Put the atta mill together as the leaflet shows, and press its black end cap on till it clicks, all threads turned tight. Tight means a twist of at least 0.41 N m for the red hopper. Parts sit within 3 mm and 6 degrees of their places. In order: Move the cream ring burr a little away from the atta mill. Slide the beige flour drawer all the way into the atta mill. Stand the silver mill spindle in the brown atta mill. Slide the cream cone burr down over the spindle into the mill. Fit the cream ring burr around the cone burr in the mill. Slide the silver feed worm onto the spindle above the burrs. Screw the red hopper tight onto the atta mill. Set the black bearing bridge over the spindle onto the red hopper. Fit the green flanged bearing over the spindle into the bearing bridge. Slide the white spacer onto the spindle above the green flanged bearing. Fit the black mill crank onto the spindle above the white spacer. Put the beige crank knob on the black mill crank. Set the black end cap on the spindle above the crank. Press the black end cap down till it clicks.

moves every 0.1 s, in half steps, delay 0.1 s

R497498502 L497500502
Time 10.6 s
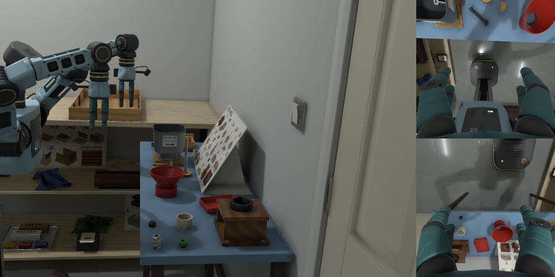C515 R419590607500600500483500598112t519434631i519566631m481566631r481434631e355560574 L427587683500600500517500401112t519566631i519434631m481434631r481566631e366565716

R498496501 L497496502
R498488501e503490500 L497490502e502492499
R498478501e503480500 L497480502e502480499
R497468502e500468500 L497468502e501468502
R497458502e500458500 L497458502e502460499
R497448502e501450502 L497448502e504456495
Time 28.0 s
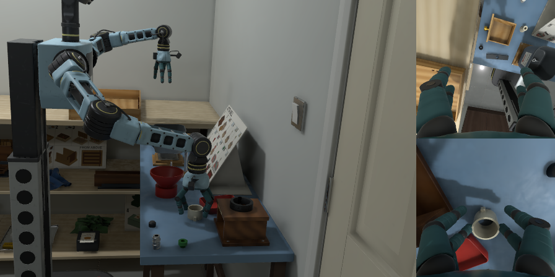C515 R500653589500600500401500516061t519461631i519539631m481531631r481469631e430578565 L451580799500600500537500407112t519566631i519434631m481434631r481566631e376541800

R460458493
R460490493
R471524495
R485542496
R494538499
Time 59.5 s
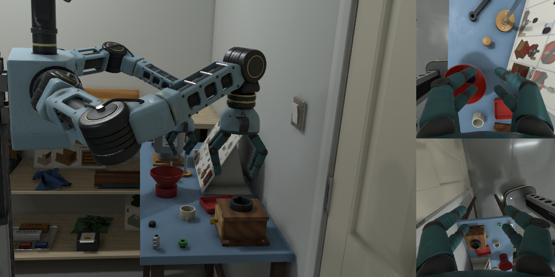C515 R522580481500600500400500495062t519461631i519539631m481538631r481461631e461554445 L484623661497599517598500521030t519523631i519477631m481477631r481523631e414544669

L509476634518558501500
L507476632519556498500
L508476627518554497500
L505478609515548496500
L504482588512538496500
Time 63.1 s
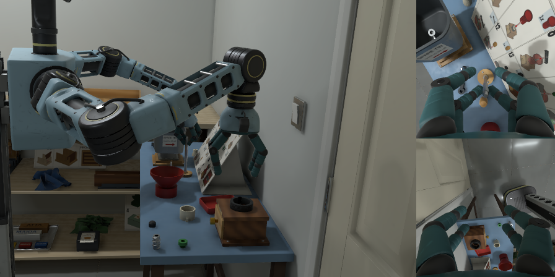C515 R522580481500600500400500495062t519461631i519539631m481538631r481461631e461554445 L489627697512594532593500464030t519523631i519477631m481489630r481511629e410549671

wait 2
L497472500
L498448494
L503434460e499464498
L506440422
L512452390
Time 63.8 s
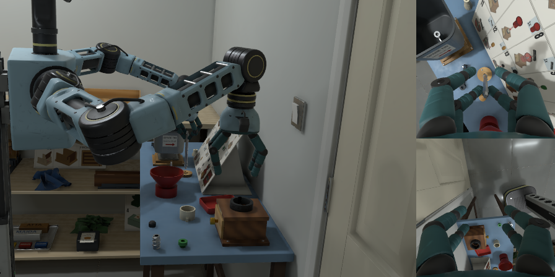C515 R522579481500600500400500495062t519461631i519539631m481538631r481461631e461554445 L490618692513594532593500464030t519523631i519477631m481489630r481511629e409544672

L515462374
L516470365
L514474364
L513476362
L513476362e553478457
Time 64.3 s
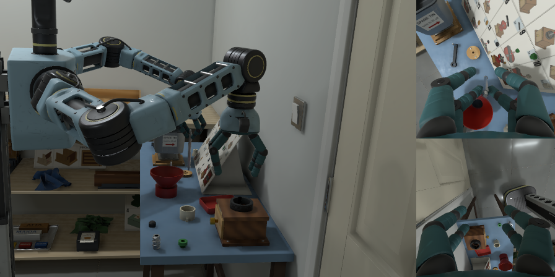C515 R522580481500600500400500495062t519461631i519539631m481538631r481461631e461554445 L494611663513594533593500464030t519523631i519477631m481489630r481511629e416539667

L514476364
L514476364498504501500
L513478365498524501500
L513476365498548501500
L513478368497568500500
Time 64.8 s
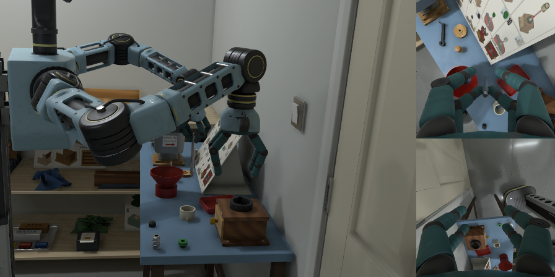C515 R522580481500600500400500495062t519461631i519539631m481538631r481461631e461555445 L498606633516594531588501453030t519523631i519477631m481489630r481511629e427535657

L511476369497580500500
L511476369497586500500
L513476368498588501500
L514476366498590501500e530496457
L514476369497590500500e531496454
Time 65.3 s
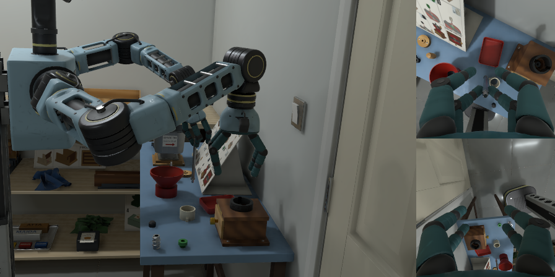C515 R522580481500600500400500495062t519461631i519539631m481538631r481461631e461555445 L502601603530594516544501410030t519523631i519477631m481489630r481511629e433534649

L515476371497588500500
L514476376499586498500
L511480392499574498500
L508484414499560498500
L504490449497536500500
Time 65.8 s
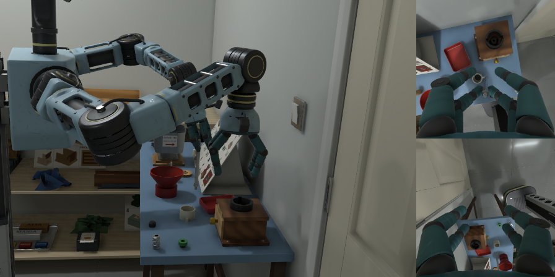C515 R522580481500600500400500495062t519461631i519539631m481538631r481461631e461554445 L505597577533594496486501401030t519523631i519477631m481489630r481511629e439534638

L501494479497518500500
hold
hold
hold
hold
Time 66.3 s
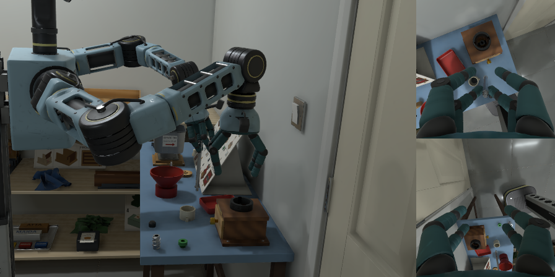C515 R522580481500600500400500495062t519461631i519539631m481538631r481461631e461554445 L506596574533594493478500403030t519523631i519477631m481489630r481510629e440535637

hold
B501502498
B505509492
L497498502 B511519484
B517528476
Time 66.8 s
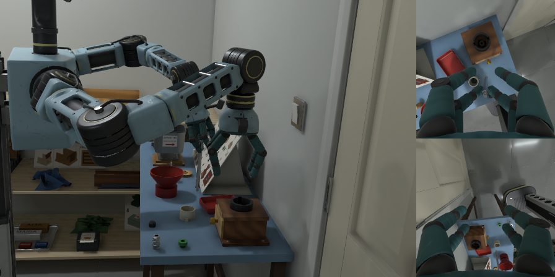C515 R521580481500600500400500498062t519461631i519539631m481538631r481461631e460554448 L507596574533594492475501403030t519523631i519477631m481489630r481511629e443535641

B523537469
B528544462
B531549457
B533553454
B535555452
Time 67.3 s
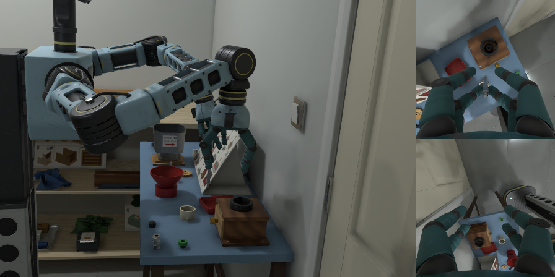C515 R516580491500600500401500512062t519461631i519539631m481538631r481461631e451554465 L516596585531594487462500408030t519523631i519477631m481489630r481511629e462535659

B536556451
B535555452
B533552454
B530547459
B526541464
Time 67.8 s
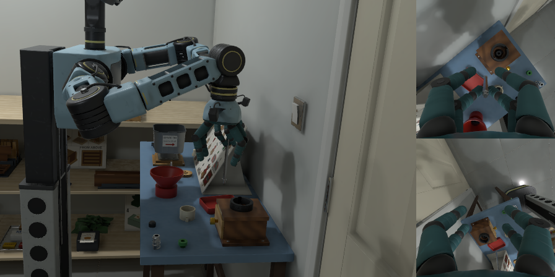C515 R513580502500600500404500529062t519461631i519539631m481538631r481461631e443554487 L529596594528594482446500416030t519523631i519477631m481489630r481511629e488535676

B521534470
B515525478
B509516486
B504507494
hold
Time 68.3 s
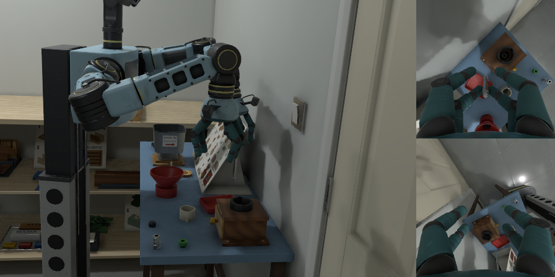C515 R512579506500600500407500536062t519461631i519539631m481538631r481461631e441554497 L534596597527594480440500420030t519523631i519477631m481489630r481511629e500535682

hold
hold
hold
hold
hold
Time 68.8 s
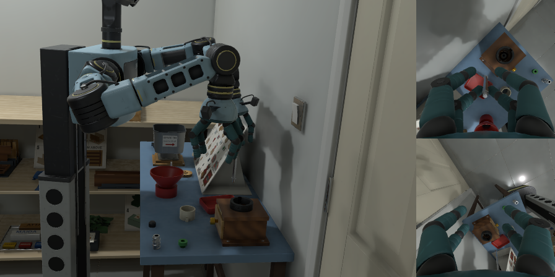C515 R512580506500600500407500536062t519461631i519539631m481538631r481461631e441554497 L534596597527594480440500420030t519523631i519477631m481489630r481511629e500535682

hold
hold
hold
hold
hold
L502496473500508500500
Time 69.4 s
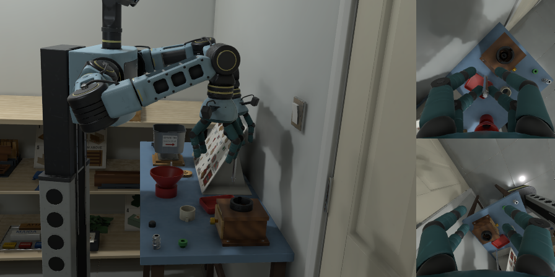C515 R511580506500600500407500536062t519461631i519539631m481538631r481461631e441554497 L534596597527594480440500420030t519523631i519477631m481489630r481511629e500535682

L507496437500516500500
L512494403499522498500
L514494386499526498500
L515500384499528498500
L513512395499528498500
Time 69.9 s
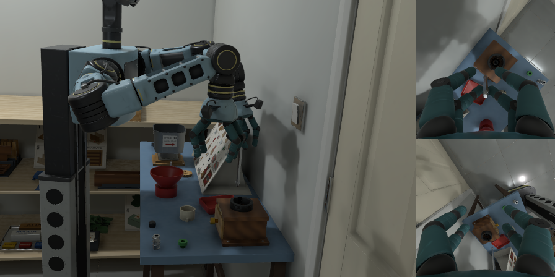C515 R512580505500600500407500536062t519461631i519539631m481538631r481461631e441554497 L537596580524594477430500429030t519523631i519477631m481489630r481511629e498539662

L507532430498520497500
L503546468498512497500
L500538493
hold
hold
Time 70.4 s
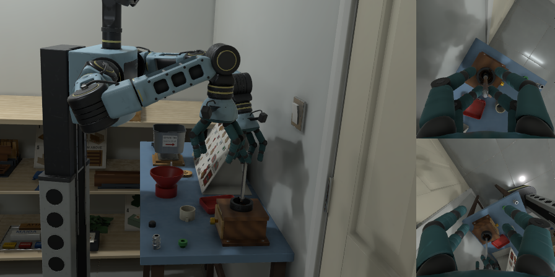C515 R512580506500600500407500536062t519461631i519539631m481538631r481461631e442554497 L539603568522594474422501437030t519523631i519477631m481489630r481511629e495546652

hold
hold
L495502504500502500500
L494508502501502502500
L495514504
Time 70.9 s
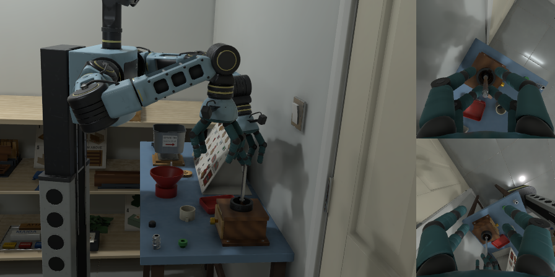C515 R511580505500600500407500536062t519461631i519539631m481538631r481461631e441554497 L539603568522594474422501438030t519523631i519477631m481489630r481511629e495546652

L495518504
L498518504
L497518502
L497514502
L497512502
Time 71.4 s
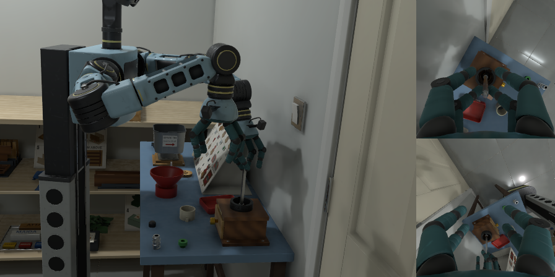C515 R512580506500600500407500536062t519461631i519539631m481538631r481461631e441554497 L538608568521594474422501438030t519523631i519477631m481489630r481511629e495548652

hold
hold
hold
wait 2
L496498505
hold
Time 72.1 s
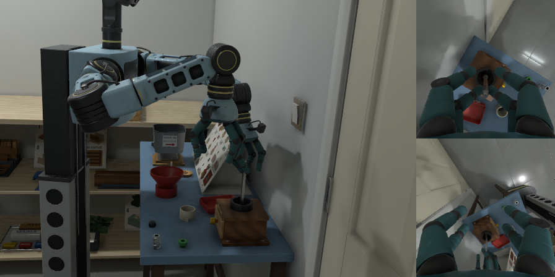C515 R512580506500600500407500536062t519461631i519539631m481538631r481461631e441554497 L538609568521594474422501438030t519523631i519477631m481489630r481511629e495549652

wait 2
Lm500510496r500491496
Lm500503499r500497499
Lt500501500i500499500m500499500r500501500
Lt500504500i500496500m500497500r500503500
Lt500506500i500494500m500495500r500505500
Lt500506500i500494500m500483501r500517501
Lt500503500i500497500m500485501r500515501
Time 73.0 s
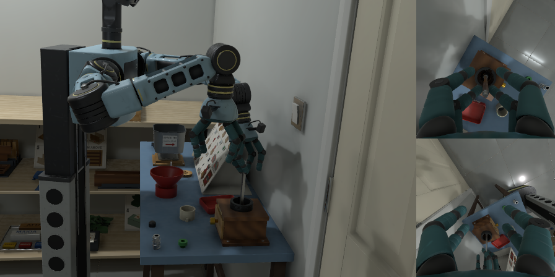C515 R511580506500600500407500536062t519461631i519539631m481538631r481461631e441554497 L538609568521594474422501438039t519527631i519473631m481485630r481515630e495549652

hold
hold
hold
L498494504
L498480504m500499500
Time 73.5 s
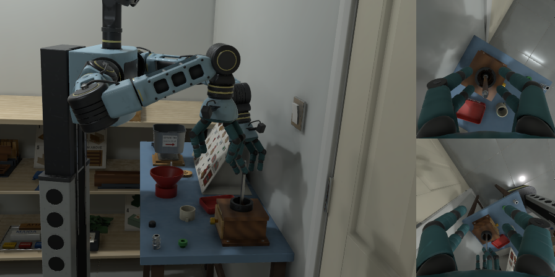C515 R511580506500600500407500536062t519461631i519539631m481538631r481461631e441554497 L538609568521594474422501438042t519529631i519471631m481472631r481528631e495549652

L496462508503496500500
L489456536506484505500
L483460570509472508500
L477472603511462512500
L476482624514458515500
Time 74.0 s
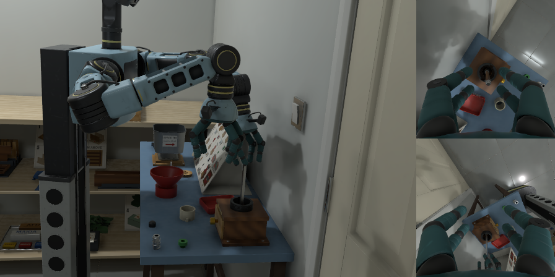C515 R511580505500600500407500536062t519461631i519539631m481538631r481461631e441554497 L537602575521596480429501430042t519529631i519471631m481471631r481528631e498542660

L473492633515456516500
L472496635513456518500
L472498635512456519500
L472498635510456520500
L472498635510456520500e495484596
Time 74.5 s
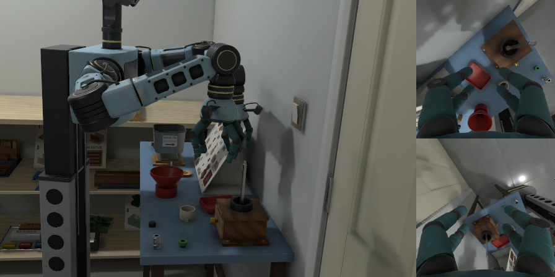C515 R511580506500600500407500536062t519461631i519539631m481538631r481461631e441554497 L531600603513599493455500411042t519529631i519471631m481471631r481528631e500537682

L473500636509456521500
L473500636507456522500
L472500635507456522500
L472500635504456522500
L473500636504454522500
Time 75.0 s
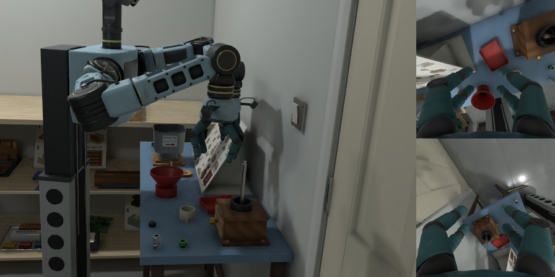C515 R512580506500600500407500536062t519461631i519539631m481538631r481461631e441554497 L525600632499600500487500401042t519529631i519471631m481471631r481528631e496536706

L473500636503454523500
L473500636501456522500e444510598
L471500637499456521500e436512594
L471500637497456522500e426518594
L471500637496456521500e421520585
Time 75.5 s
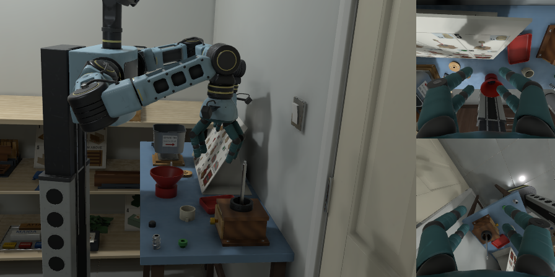C515 R512580506500600500407500536062t519461631i519539631m481538631r481461631e441554497 L519600661485599496520500402042t519529631i519471631m481471631r481528631e482539728

L471502637496456521500
L472502635495456519500
L472500635492458519500
L470500636494466515500
L470500636496478511500
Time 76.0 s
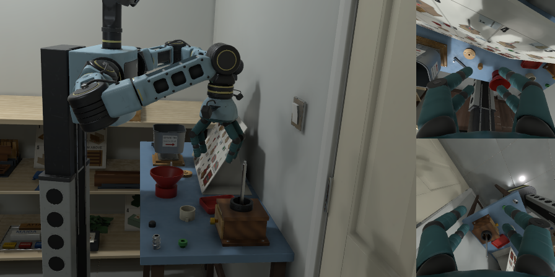C515 R511580506500600500407500536062t519461631i519539631m481538631r481461631e441554497 L513600690474595483551499414042t519529631i519471631m481471631r481528631e462545744

L470502636
L472502635
L472500635
L472500635
L470502633
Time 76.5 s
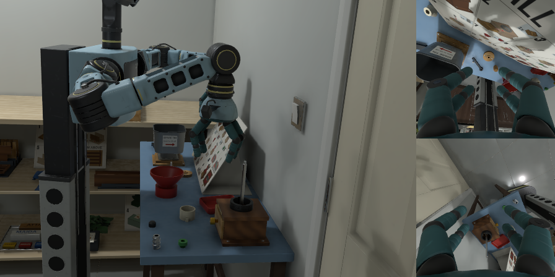C515 R511580506500600500407500536062t519461631i519539631m481538631r481461631e442554497 L507600720472594480557499418042t519529631i519471631m481471631r481528631e447550749

L470504633
L470510633
L470518633
L471534627503500500500
L472552619
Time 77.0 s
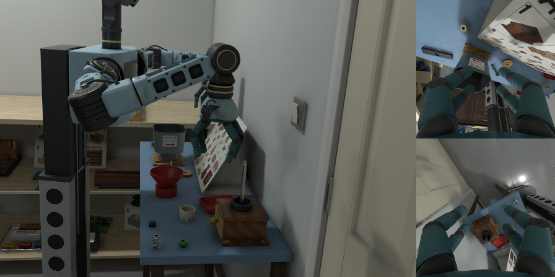C515 R511580506500600500407500536062t519461631i519539631m481538631r481461631e442554497 L501602748472594480557499418042t519529631i519471631m481471631r481528631e440552750

L476576601
L480598580
L487618552
L492628529
L494630512
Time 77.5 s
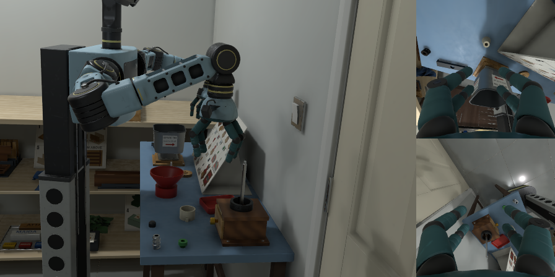C515 R511579506500600500407500536062t519461631i519539631m481538631r481461631e442554497 L497622766471594480557500418042t519529631i519471631m481471631r481528631e445553750

L496626505
L496610501
L496588501e543516487
L497554500
hold
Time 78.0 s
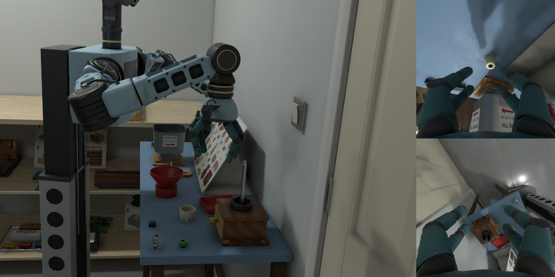C515 R512579506500600500407500536062t519461631i519539631m481538631r481461631e442554497 L497646767471594480557500418042t519529631i519471631m481471631r481528631e454557747

hold
hold
hold
hold
L499500498
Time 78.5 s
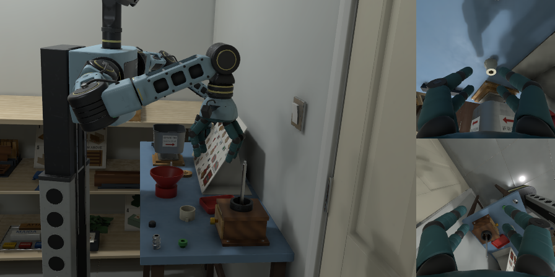C515 R511580506500600500407500536062t519461631i519539631m481538631r481461631e442554497 L497648767472594481557500418042t519529631i519471631m481471631r481528631e455557747

L499500496
hold
hold
hold
L509510496
L520522493499500498500
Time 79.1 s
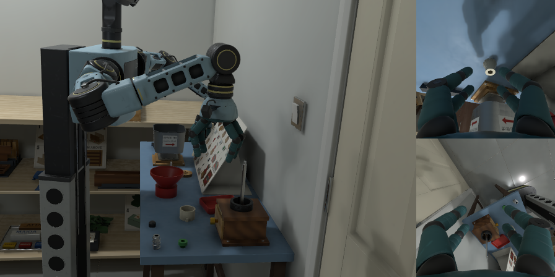C515 R511579506500600500407500536062t519461631i519539631m481538631r481461631e442554497 L498648767472594481557500418042t519529631i519471631m481471631r481528631e455557747

L518538494
L510546497
L502542499
L499532498
L497518500
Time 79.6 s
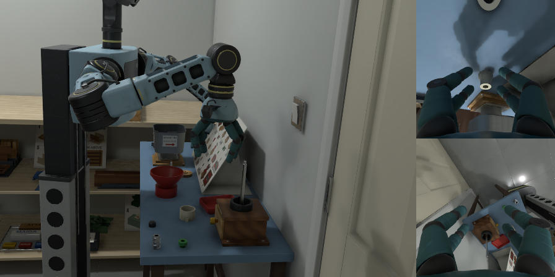C515 R512580506500600500407500536062t519461631i519539631m481538631r481461631e441554497 L500657766472594480557500418042t519529631i519471631m481471631r481528631e462562743

hold
hold
hold
Lm500506500r500495501
Lr500493500
Lm500509499r500492499
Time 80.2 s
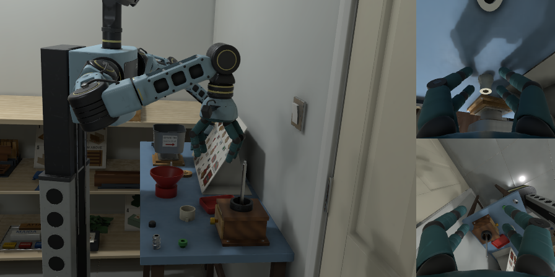C515 R512580506500600500407500536062t519461631i519539631m481538631r481461631e441554497 L500658766472594480557500418042t519529631i519471631m481475631r481525631e463562743

Lm500509498r500491498
Lm500509498r500492498
Lm500508499r500492499
Lm500507499r500493499
Lm500507499r500493499
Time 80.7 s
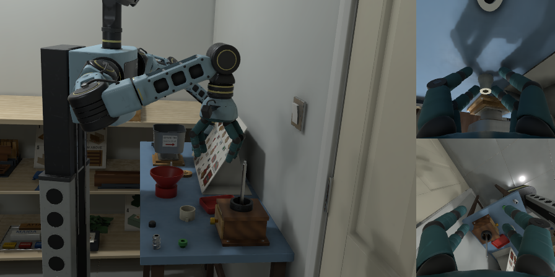C515 R512580506500600500407500536062t519461631i519539631m481538631r481461631e441554497 L500658766472594480557500418042t519529631i519471631m481483630r481517630e463562743

Lm500507498r500493498
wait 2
L499474498
L499446498
L497412500
L497388500
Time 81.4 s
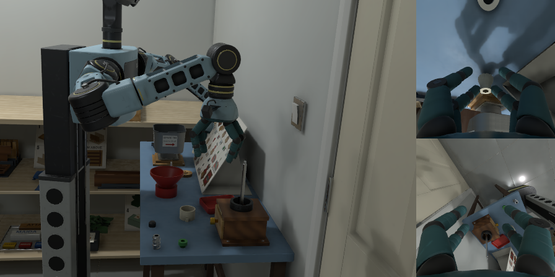C515 R512580506500600500407500536062t519461631i519539631m481538631r481461631e441554497 L500650766472594480557500418042t519529631i519471631m481483630r481517630e458558745

L497372500
L497366500
L499364498
L499364496
L502366489
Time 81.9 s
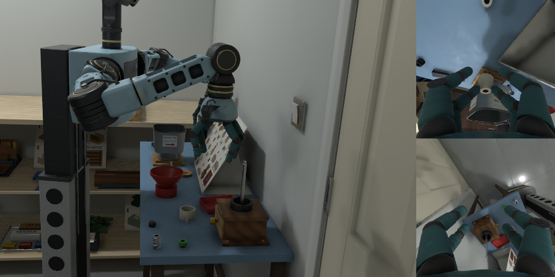C515 R511579506500600500407500536062t519461631i519539631m481538631r481461631e442554497 L501622766473594481557499418042t519529631i519471631m481483630r481517630e446552749

L503368478
L511374459
L518384438500498503500
L524402416500488503500
L531422399500476503500
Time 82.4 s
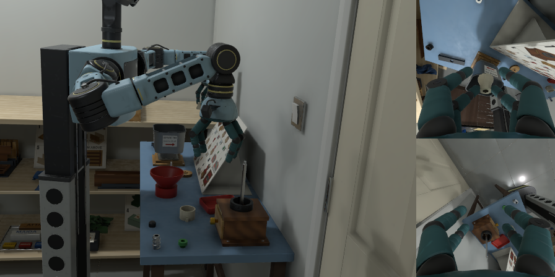C515 R511579506500600500407500536062t519461631i519539631m481538631r481461631e442554497 L504595756473594481559500419042t519529631i519471631m481483630r481517630e444550750

L536444385498466501500
L538464378498460501500
L540480374498458501500
L541492371497456502500
Re504500499 L539498370496456501500e531484491
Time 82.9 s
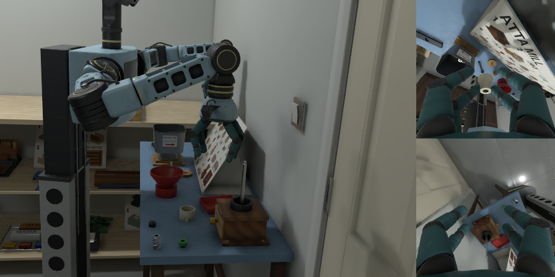C515 R511580506500600500407500536062t519461631i519539631m481538631r481461631e442554497 L513588730479594475579501439042t519529631i519471631m481483630r481517630e449548749

L539500370497456500500
L539500370497456500500
L539500370497456500500
L539500370497456500500e551484479
L538500368497456500500e552476476
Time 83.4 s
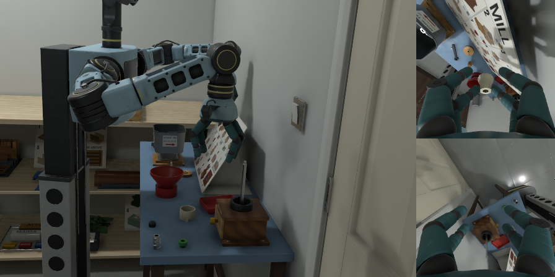C515 R511580506500600500407500536062t519461631i519539631m481538631r481461631e441554497 L523588702489594469595500468042t519529631i519471631m481483630r481517630e457545746

L538500368499456498500
L533500367499456498500
L530500367497456500500
L526500365497456500500
L523500365497456500500
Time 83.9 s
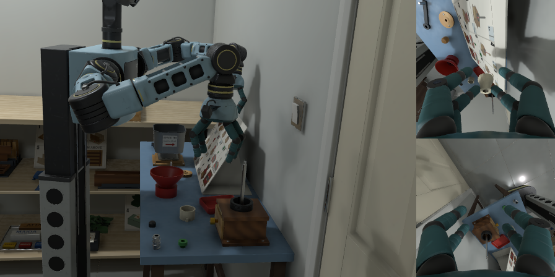C515 R511580506500600500407500536062t519461631i519539631m481538631r481461631e442555497 L531588674500594467600500500042t519529631i519471631m481483630r481517630e470540739

L517502364497458500500
L513502365497458500500e565468433
L510500364499456498500
L507500364499456498500
L503500362499456498500
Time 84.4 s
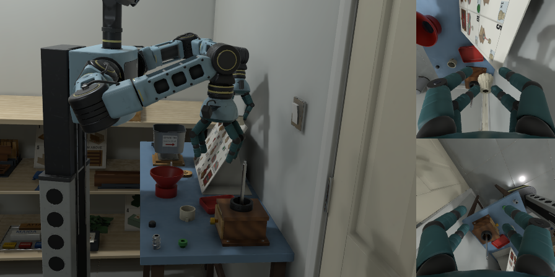C515 R512580506500600500407500536062t519461631i519539631m481538631r481461631e442555497 L535588644511595469595500532042t519529631i519471631m481483630r481517630e485533724

L499502363497456500500
L496502362497456500500
L496500362497456500500
L494500364497460500500e531474369
L494500364499470498500
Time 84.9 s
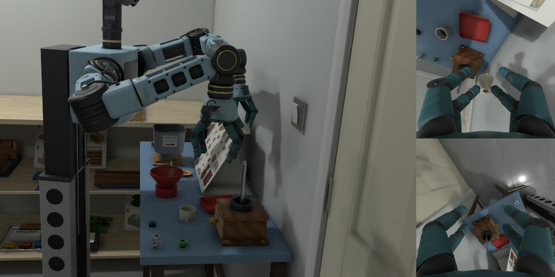C515 R512580506500600500407500536062t519461631i519539631m481538631r481461631e442555497 L536588614520595474580500560042t519529631i519471631m481483630r481517630e495527699

L494502364499482498500
L496502362
L496504365
L496504365
L495508374
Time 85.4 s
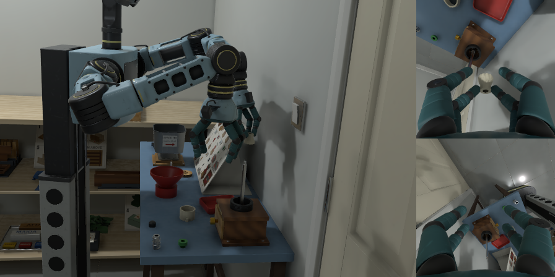C515 R512580506500600500407500536062t519461631i519539631m481538631r481461631e442555497 L536589585522595477575499567042t519529631i519471631m481483630r481517630e497528669

L493522402
L493534438
L495528471
hold
L497504500
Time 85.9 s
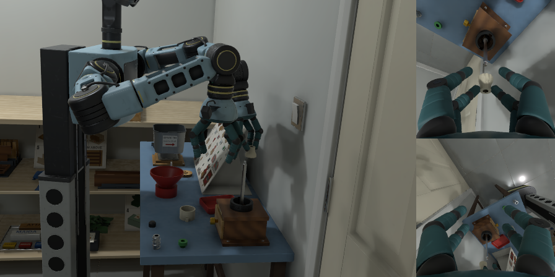C515 R512580506500600500407500536062t519461631i519539631m481538631r481461631e442555497 L536594571522594476575499567042t519529631i519471631m481483630r481517630e494534655

L496500501497500500500
L496500501
hold
L495500504
L491508512
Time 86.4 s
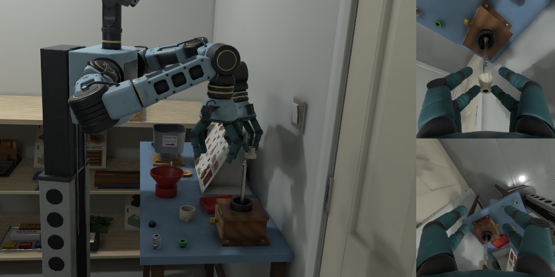C515 R511580505500600500407500536062t519461631i519539631m481538631r481461631e442555497 L536594570522594475575500567042t519529631i519471631m481483630r481517630e494534655

L485514519499500498500
L481518525
L480518523497500500500
L485520516
L492520509
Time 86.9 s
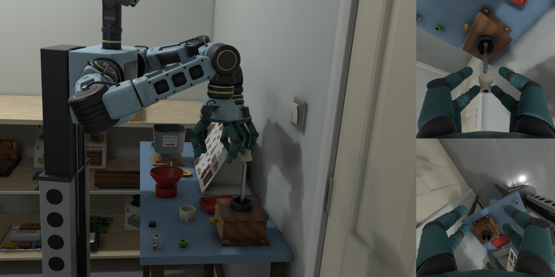C515 R511580506500600500407500536062t519461631i519539631m481538631r481461631e442555497 L533598574523594474575500567042t519529631i519471631m481483630r481517630e496533661

L497522502
L498522501
L498524501
L498528504
L498540504
